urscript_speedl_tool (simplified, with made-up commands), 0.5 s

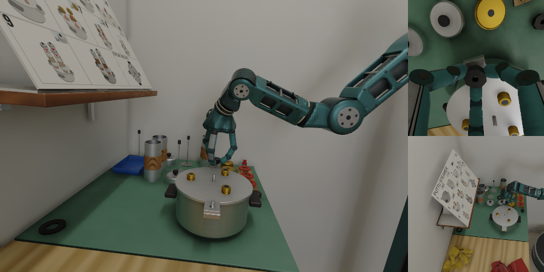R 53 213 616, -2 100 3, 59 3 -80, 25, tips 0 -22 152, 18 10 151, -17 10 152. Base. Camera 341, 2 22 97, 100 -7 0

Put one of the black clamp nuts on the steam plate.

speedl(in_tool([-0.002, -0.001, 0.000, -0.01, 0.03, 0.69]), a=5)
rq_move(238)
set_thumb([0.000, 0.001, -0.002])
set_index([0.000, 0.000, 0.000])
set_middle([0.000, 0.000, 0.000])
set_base([0.000, 0.000, 0.000])
